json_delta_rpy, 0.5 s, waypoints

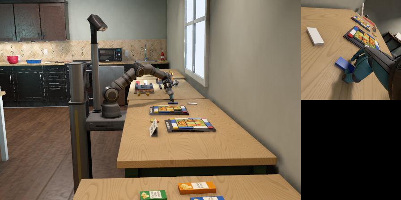R 517 171 16, 24 -3 -97, -11 -99 0, 18, tips 14 18 91, 14 61 92, 5 37 62. Base. Camera 259 -2117 476, 4 98 -19, 100 -4 -1

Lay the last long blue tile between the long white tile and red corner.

{"arm": {"position": {"x": -0.5, "y": -0.8, "z": -12.9}, "rotation": {"roll": -0.1, "pitch": 0.0, "yaw": -0.5}, "thumb": {"thumb_x": 0.1, "thumb_y": 0.9, "thumb_z": 0.0}, "index": {"index_x": 0.0, "index_y": -0.1, "index_z": 0.0}, "middle": {"middle_x": 0.0, "middle_y": 0.0, "middle_z": 0.1}}, "base": {"forward": 0.0, "left": -0.1, "turn_left": 0.0}}
